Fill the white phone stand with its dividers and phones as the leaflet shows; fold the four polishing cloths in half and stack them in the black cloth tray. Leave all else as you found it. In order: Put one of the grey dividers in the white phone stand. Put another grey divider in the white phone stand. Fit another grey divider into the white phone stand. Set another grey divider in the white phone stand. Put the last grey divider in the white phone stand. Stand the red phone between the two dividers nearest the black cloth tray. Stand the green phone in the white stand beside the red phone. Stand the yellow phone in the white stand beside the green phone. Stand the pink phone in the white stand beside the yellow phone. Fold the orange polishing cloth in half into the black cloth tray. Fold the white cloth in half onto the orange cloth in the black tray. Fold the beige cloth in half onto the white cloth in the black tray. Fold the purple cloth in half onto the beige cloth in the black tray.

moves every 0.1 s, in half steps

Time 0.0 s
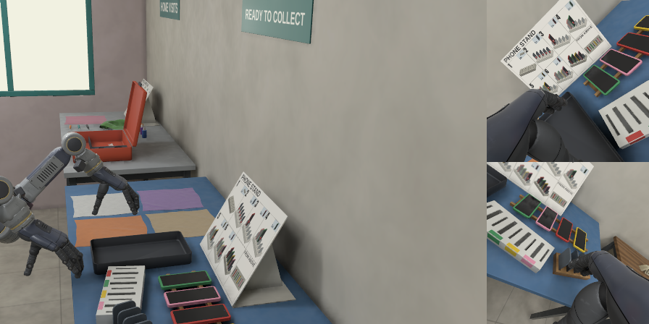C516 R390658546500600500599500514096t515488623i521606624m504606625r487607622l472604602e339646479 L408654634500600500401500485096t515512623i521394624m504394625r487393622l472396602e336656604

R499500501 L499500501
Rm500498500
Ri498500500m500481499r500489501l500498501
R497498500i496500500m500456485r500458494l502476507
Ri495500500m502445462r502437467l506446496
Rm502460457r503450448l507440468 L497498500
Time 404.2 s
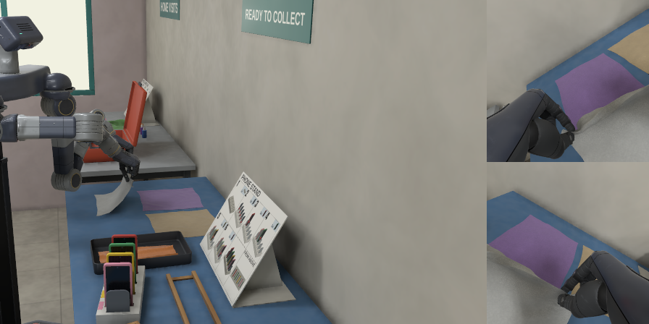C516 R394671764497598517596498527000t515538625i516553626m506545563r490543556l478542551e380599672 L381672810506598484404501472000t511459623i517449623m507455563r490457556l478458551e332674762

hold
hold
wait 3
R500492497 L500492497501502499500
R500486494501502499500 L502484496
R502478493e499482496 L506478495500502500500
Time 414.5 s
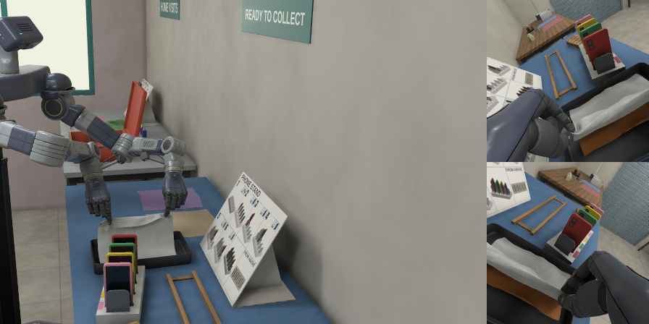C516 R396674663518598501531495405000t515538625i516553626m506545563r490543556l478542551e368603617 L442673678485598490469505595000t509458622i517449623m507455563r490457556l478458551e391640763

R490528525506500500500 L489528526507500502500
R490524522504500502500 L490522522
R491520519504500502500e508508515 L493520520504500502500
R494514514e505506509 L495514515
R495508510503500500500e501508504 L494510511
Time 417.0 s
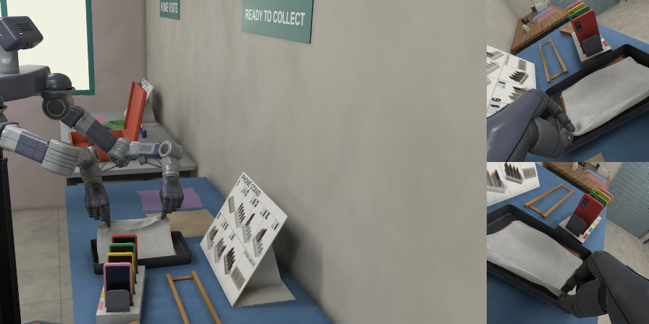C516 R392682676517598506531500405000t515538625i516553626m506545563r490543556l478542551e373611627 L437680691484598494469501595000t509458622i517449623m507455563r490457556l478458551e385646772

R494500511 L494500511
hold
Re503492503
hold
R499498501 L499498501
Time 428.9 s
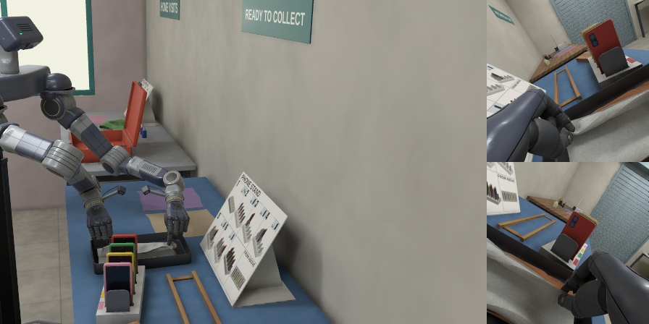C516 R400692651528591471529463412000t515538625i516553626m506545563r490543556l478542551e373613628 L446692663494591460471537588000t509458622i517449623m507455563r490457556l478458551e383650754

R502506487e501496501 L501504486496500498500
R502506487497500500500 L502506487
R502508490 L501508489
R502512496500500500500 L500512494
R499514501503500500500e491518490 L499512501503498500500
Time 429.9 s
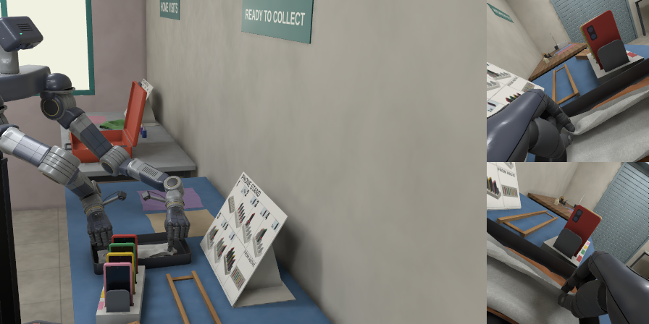C516 R401696649528592472529464411000t515538625i516553626m506545563r490543556l478542551e371617626 L447696661495592460471536588000t509458622i517449623m507455563r490457556l478458551e383649751

hold
R499498496 L499498496
R500498492497500500500 L500498494
R502496490 L500496492
R502496490 L502496490497500500500
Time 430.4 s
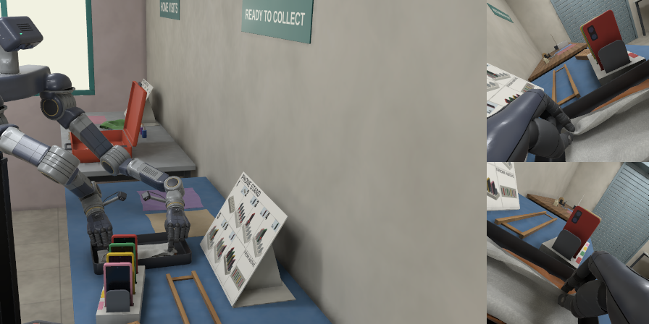C516 R401696647528592471529463412000t515538625i516553626m506545563r490543556l478542551e371616625 L447696660495592460471537588000t509458622i517449623m507455563r490457556l478458551e384648749

R503498489499500499500 L502496490
R502500490e492506488 L500500492
R500502494e488516487 L500502497
R499506501e489520491 L497504503
L497502503
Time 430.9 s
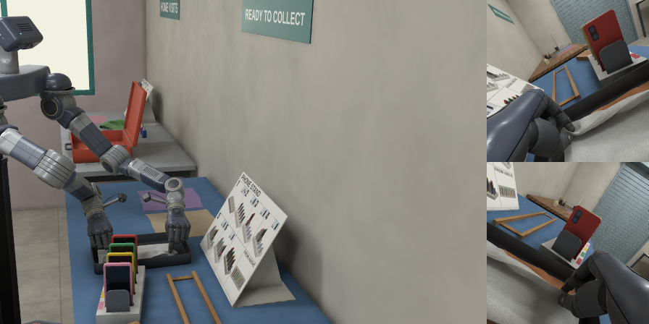C516 R402696646528591471529463412000t515538625i516553626m506545563r490543556l478542551e369619622 L447697658495591460471537588000t509458622i517449623m507455563r490457556l478458551e384647747

hold
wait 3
Rt501511496i502488496m500499501r500500501l500499501 L497498503t509476488i504522488m500500501r500500501l500501501
R497498503t501501498i500499499m500499505r500499504l501498503 Lt507492497i501506497m500500502r500502503l500500503
R497498503501500501500t501491499i499512500m500499507r500498508l500499505 L498498504503500500500t506510502i498489502m500501506r500502506l501502506
R497498503504500502500t500489500i498515500m500498508r500499505l501498507 Lt506516502i498484502m499501510l501502507
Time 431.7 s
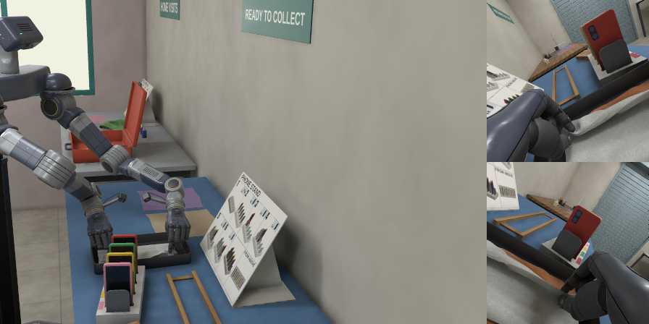C516 R401696646528592471529463412000t515536624i516554625m506544567r490541560l478540554e368619622 L448697659495592460471537588000t509460622i517447623m507456566r490459559l478459554e384647748

Rt500489500i499515499 L497496503503500500500t507517502i497482502
R499496501504500502500i499507499m500499504r500500502 L497496503504500502500t502510501i499491501r500500502l500501503
R497496503504500502500t500498500i500502500 L497496503504500502500t500503500i499498500r500500502
R497496503504500502500m500501502r500500502l500500501 L499496501504500502500t499499500i500501500r500500502
R499496501504500502500r500500502 L499496501506500500500r500500502
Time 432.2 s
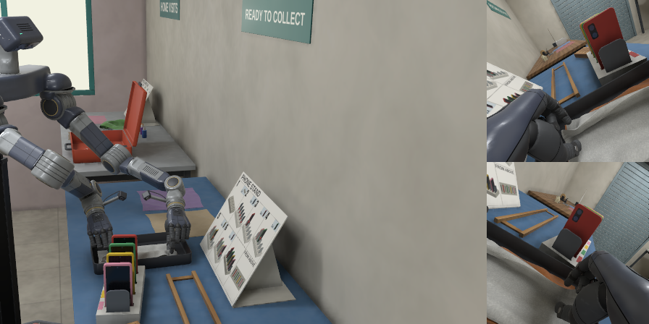C516 R401696647527593475530467410015t515526624i515568625m506543574r490541564l479539559e368618620 L447696660494593464471533590016t515475624i515432625m506456574r490460564l478461559e385646748

R499494501506500500500 L496494501506500500500r500500502
R499492501506500500500 L497490503507500502500
R499488501507500502500 L497486503508500503500
R499484501508500503500 L499482501508500503500e514482503
R497480500508500503500 L497480503508500503500
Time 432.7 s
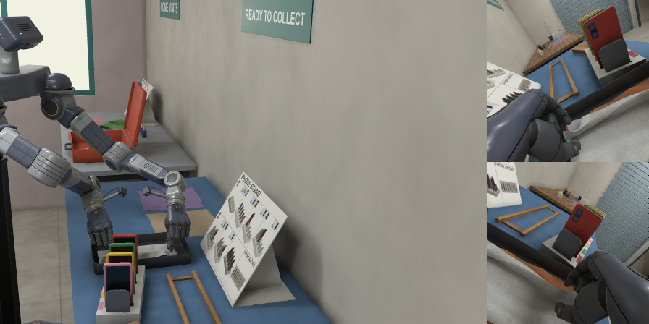C516 R401693647525595481530473408015t515526624i515568625m506543574r490541566l479539560e366616617 L447694660492595470470526592015t515474624i515432625m506456574r490460566l478461559e387644749

R497476500508500503500 L498474504507500502500
R499472501508500503500 L497472506508500503500
R497472503508500503500e494476484 L495472507508500503500
R497472503508500503500 L495474507508500503500
R498476504507500502500 L495476510507500502500
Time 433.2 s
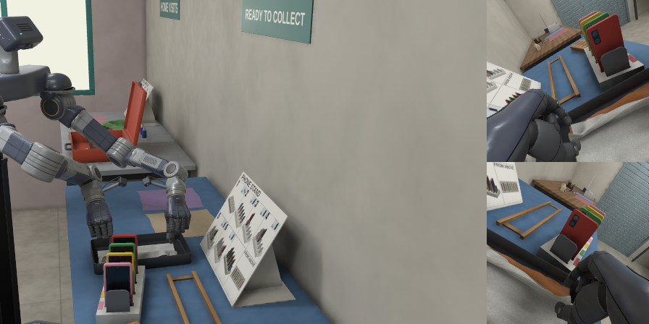C516 R401686648522597488531482407015t515526624i515568625m506543574r490541566l479539560e364610612 L447687662489597478469518593015t515474624i515432625m506456574r490460566l478461559e390640750

R497482506506500500500 L495480513506500500500
R498490504 L497488508
R499496501
hold
hold
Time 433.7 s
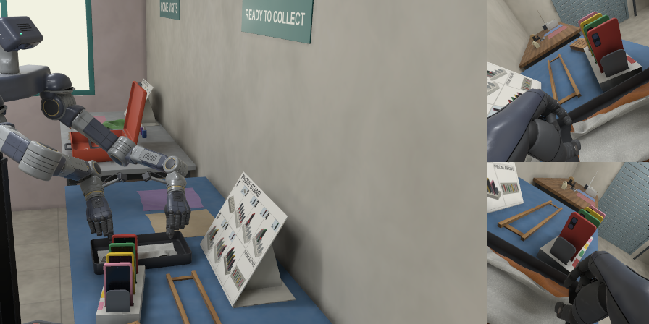C516 R401684648522597491531484406015t515526624i515568625m506543574r490541566l479539560e363609611 L446684663489597480469516594015t515474624i515432625m506456574r490460566l478461559e391640752

R499506501499500499500 L494504497497500500500
R501514501497500497500 L492510494496502501500
R503518503494500497500 L492516491493502501500
R504522504493498495500 L491518490492500500500
R503524503493498493500 L491522490492500500500
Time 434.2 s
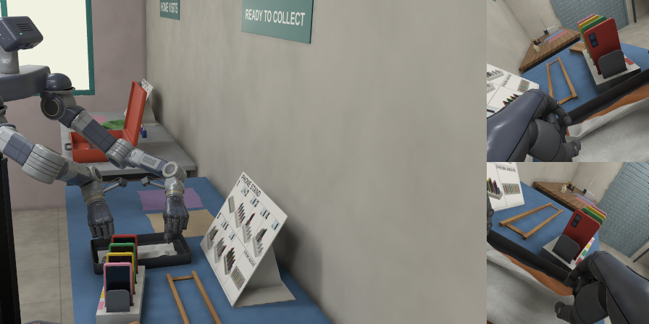C516 R402688649525596487531479407015t515526624i515568625m506543574r490541566l479539560e364612613 L445688661488596475470521593015t515474624i515432625m506456574r490460566l478461559e389642751

R504522502495500494500e509512516 L491520490493500501500
R501522501496500496500e509510516 L493520493494500500500
R501522501 L495522494
R500520503 L496520498499500501500
R499516501 L497514500
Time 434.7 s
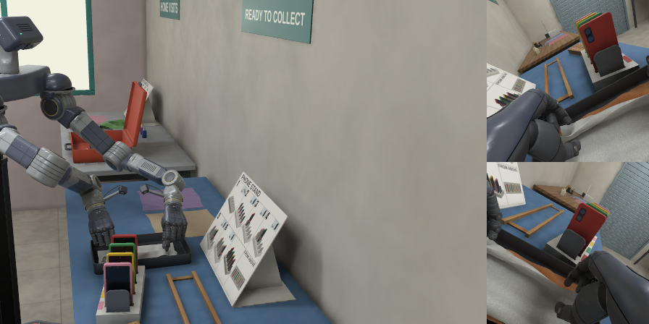C516 R403694649527595485530476408015t515526624i515568625m506543574r490541566l479539560e366616617 L444694659487595472470524592015t515474624i515432625m506456574r490460566l478461559e387644749

R497510500 L499510501
R497508500i500501500 L499508501t500501500i500499500
R499508501 L499506501
R499506501504500502500t500498500i500502500e490512492 L497504500503500500500t500503500i500498500
R499504501508500503500 L499504501510500502500
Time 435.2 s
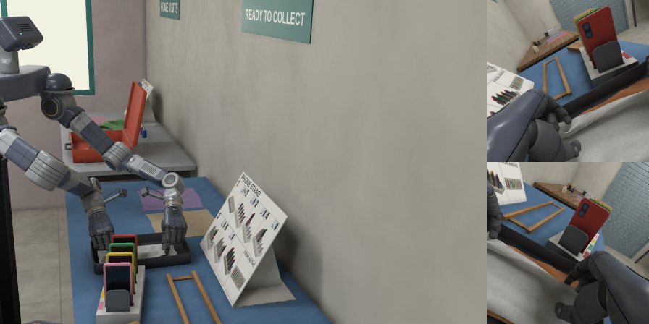C516 R403697649526596487530479407016t515525624i515569625m506543575r490541566l479539560e365618616 L444696659487595473470522593017t515476624i515431625m506456574r490460566l478461559e387644748

R499502501513500505500t500496500i500503500 L497504503514500503500t500504500i499496500
R497502503515500505500 L497504503515500505500
R497502503515500505500t500496500i499503500e476508473 L497502503515500505500t500503500i500496500
R497502503515500505500t500496500i499503500 L496502504515500505500t500503500i500497500
R498502504514500503500i500503500 L497500506513500505500t500504500i500497500
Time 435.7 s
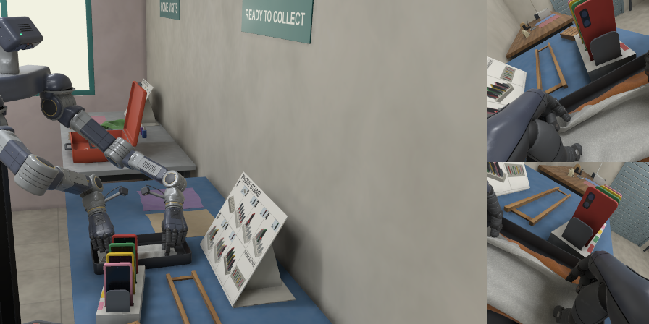C516 R402698650522598500531493405024t515519624i515574625m506543575r490541566l479539560e360619610 L443697660482598487469507595024t515480624i515426625m506456574r490460566l478461559e389639744

R497502506508500503500t500496500i500504500 L497500506508500503500t500504500i500496500
R497502506504500502500 L498500507506500500500t500504500
R497502506t500496500i500504500 L497500506t500504500i500496500
R497500506 L497500506i500497500
R495498507t500496500i500505500 L495500507t501504500i500496500
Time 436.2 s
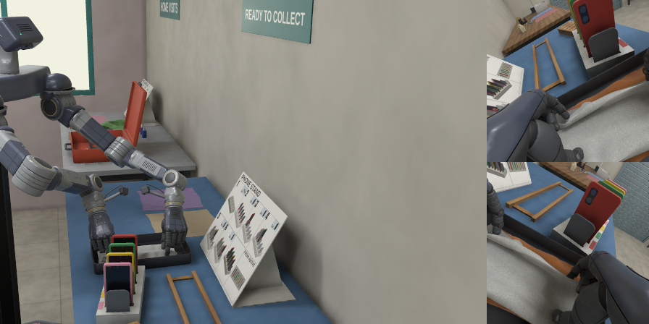C516 R402698651521598503531496405031t515515624i515579625m506543575r490541566l479539560e358620609 L443698661482598490469503595033t515486624i515420625m506456574r490460566l478461559e390638743

R497498508i500503500 L495500507i500497500
R498500507t500496500i500504500 L497498506t500505500i500496500
R497500506t500496500i500503500 L497498506i500497500
Rt500495500i500504500 L497498506t500505500i500496500
R497500506i500503500 L495500507i500497500
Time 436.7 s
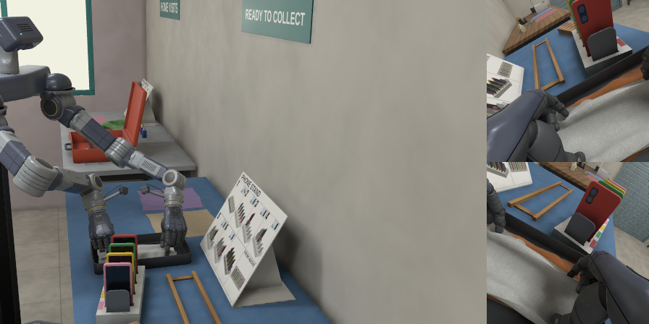C516 R401698652521598503531497405040t515509625i515585626m506543575r490541566l479539560e359620610 L442698663482598490469504595042t515492624i515415625m506456574r490460566l478461559e390639745

R497500506t500496500i500504500 L495500507t500504500i500495500
R497500506t500496500i500504500 L497500508t500503500
R497500506t500496500i500504500 Lt500504500i500496500
R497500506t500496500i500504500 L497500506t500504500i500496500
R497498506t500496500i500504500 L497498506t500505500i500496500
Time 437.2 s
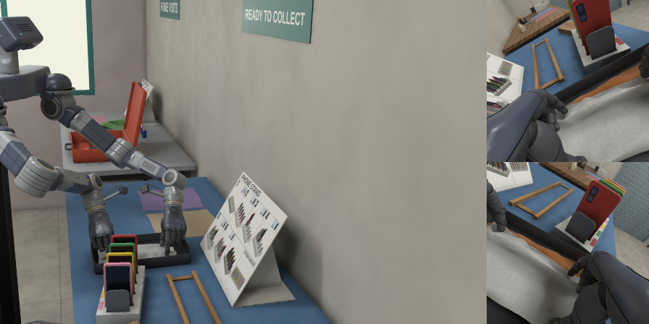C516 R401698654521598503531496405048t515504625i515590626m506543575r490541566l479539560e359621611 L442698664481598490469504595050t515497624i515409625m506456574r490460566l478461559e390640747

R497498506t500495500i500504500 L495498507t500504500i500496500
R497500506i500503500 L495500507t500504500i500496500
R497500506t500496500i500504500 L497500506t500504500i500496500
R497500506 L497498506t500504500i500497500
R497500506 L497500506
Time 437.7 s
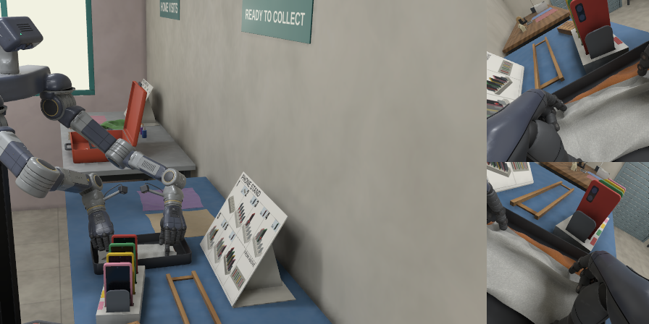C516 R400698655521598503531496405058t515497625i515597626m506543575r490541566l479539560e360622612 L441698666482598490469504595060t515504624i515402625m506456574r490460566l478461559e389641748

L496500504
hold
R499500501
hold
R499498501 L499498501
R499490501 L499488501e506492503
R497478500 L499478501e507490507
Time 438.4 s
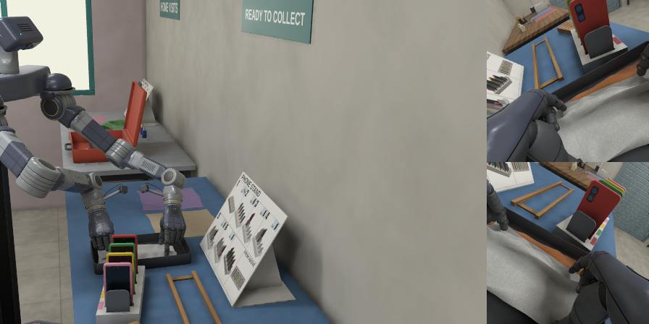C516 R401698656521598503531496405058t515497625i515597626m506543575r490541566l479539560e360622612 L441697666481598490469503595061t515505624i515402625m506456574r490460566l478461559e389641749

R497468500 L499468501e508490509
R499460501 L500460503
R499448501497496500500e505470493 L502450511499496499500
R500442500496490501500e505460490 L503446527499492499500
R504446507497484503500e502460487 L502448541499488499500
